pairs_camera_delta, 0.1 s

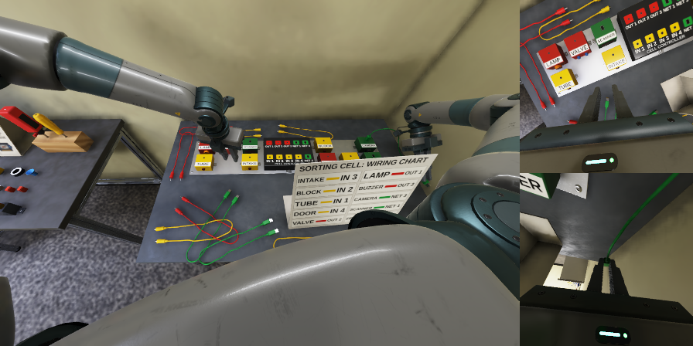R 662 19 695, 19 98 10, 97 -20 12, 13. L -107 -59 638, 5 35 94, 97 20 -13, 28. Base. Head -19 58. Camera 1486, 0 -52 -85

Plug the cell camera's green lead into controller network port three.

R: position x=-30 y=-42 z=-41 rotation rx=-0.6 ry=+0.1 rz=+0.2 grip=-13 | L: position x=+0 y=+0 z=+0 | base forward=+0 left=+0 turn_left=+0.0
